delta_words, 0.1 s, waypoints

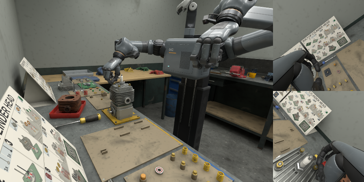R -121 200 771, 0 100 0, -66 0 -75, 0, tips 16 44 104, 25 54 107, 6 44 65, -13 42 58. L 202 62 440, 0 100 0, 77 0 64, 6, tips 17 -30 108, 25 -62 109, 6 -44 75, -13 -40 66. Base. Camera 379, 1 29 96, 100 -4 0

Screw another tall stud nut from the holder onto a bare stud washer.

R right 4 down 2 ccw 16 open 9t500483503i501511502m500499509r500499509 L up 1 ccw 1 open 1t500499499i500501500m500501500r500500499 B500500500
